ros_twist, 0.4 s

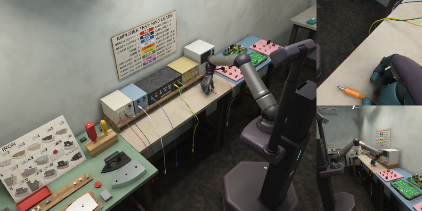R 563 -51 801, -22 -10 -97, -19 98 -6, 17, tips 17 24 107, 17 69 108, 6 44 74, -10 40 66, -22 39 60. Base. Camera -482 1246 2113, 60 -46 -65, -65 -76 -6

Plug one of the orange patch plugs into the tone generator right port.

twist: {linear: {x: -0.039, y: 0.018, z: -0.008}, angular: {x: 0.00, y: 0.00, z: 0.00}}
gripper: {position: 0.016}
thumb: {thumb_x: 0.000, thumb_y: 0.004, thumb_z: -0.003}
index: {index_x: 0.000, index_y: 0.000, index_z: 0.000}
middle: {middle_x: 0.000, middle_y: 0.000, middle_z: 0.000}
ring: {ring_x: 0.000, ring_y: 0.000, ring_z: 0.000}
little: {little_x: 0.000, little_y: 0.000, little_z: 0.000}
cmd_vel: {linear: {x: 0.000, y: 0.000}, angular: {z: 0.000}}
